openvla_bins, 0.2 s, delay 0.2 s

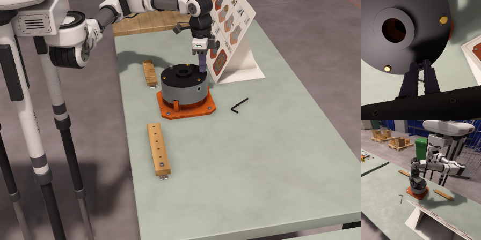R 77 -181 1808, 7 83 55, 18 -55 82, 10. Base. Camera 976, -6 -83 -55

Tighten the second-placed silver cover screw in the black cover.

128 128 128 128 128 128 59 128 128 128
